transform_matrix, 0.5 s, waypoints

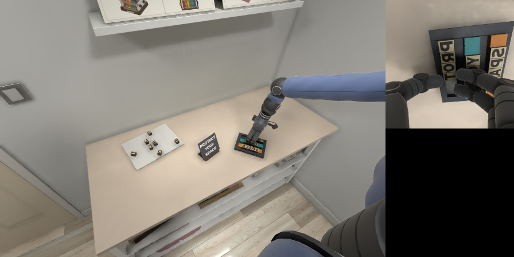R 691 -600 31, 10 10 -99, -63 78 2, 20, tips 0 -23 159, 15 20 160, -15 18 159. Camera 133 -36 808, 67 -23 -70, -32 -95 0
matrix: -0.774 -0.625 0.097 0.691 -0.618 0.780 0.099 -0.600 -0.137 0.017 -0.990 0.031; gripper: 0.020; thumb: 0.000 -0.023 0.159; index: 0.015 0.020 0.160; middle: -0.015 0.018 0.159

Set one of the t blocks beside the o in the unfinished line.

matrix: -0.774 -0.625 0.098 0.692 -0.618 0.780 0.098 -0.599 -0.138 0.015 -0.990 0.040; gripper: 0.025; thumb: 0.000 -0.025 0.159; index: 0.015 0.026 0.162; middle: -0.015 0.020 0.159
